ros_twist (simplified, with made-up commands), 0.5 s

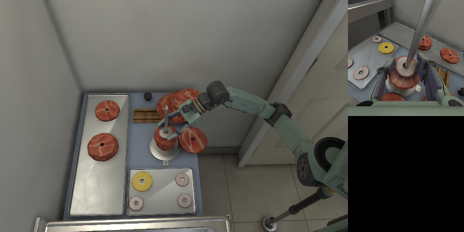R 736 177 153, 33 75 -56, 94 -31 15, 53. Base. Camera 388 591 1089, 33 -43 -84, -75 -66 4

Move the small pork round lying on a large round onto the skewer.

twist: {linear: {x: -0.001, y: 0.000, z: -0.022}, angular: {x: -0.01, y: 0.00, z: 0.00}}
gripper: {position: 0.066}
cmd_vel: {linear: {x: 0.000, y: 0.000}, angular: {z: 0.000}}
